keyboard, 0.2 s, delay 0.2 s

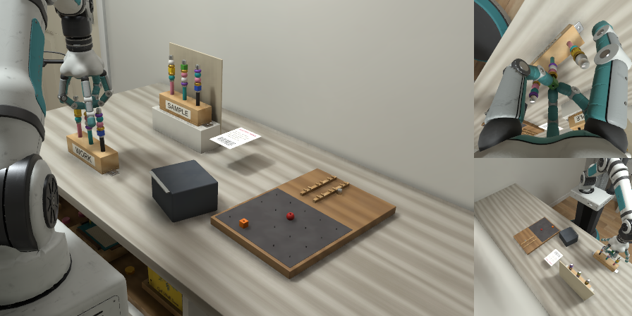R -355 476 1175, 2 100 2, 79 -2 61, 12, tips 0 -14 132, 89 -29 145, 9 11 132, -8 11 132, -98 -32 141. Base. Camera 622, 2 46 89, 100 -3 0

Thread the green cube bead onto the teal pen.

> f2 x12
